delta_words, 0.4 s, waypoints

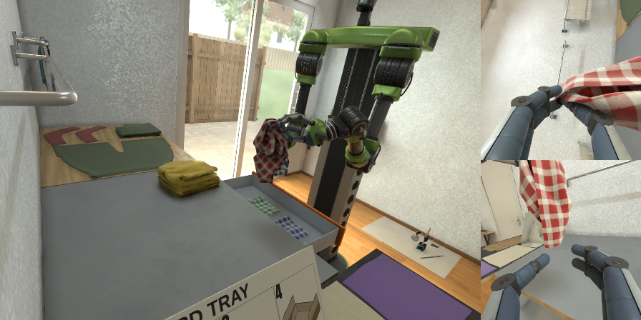R 167 392 923, -43 0 -90, -90 0 43, 32, tips 0 -25 146, 12 24 147, -12 24 147. L 157 165 781, -98 -17 -13, -17 99 -2, 0, tips 0 7 146, 12 -7 147, -12 -5 147. Base. Camera 1382, 4 36 93, 99 -12 0

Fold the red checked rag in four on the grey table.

R right 0 close 1t500500500i500500500m500500500 L left 1 up 1 away 10 ccw 10t500468478i500527485m500525486
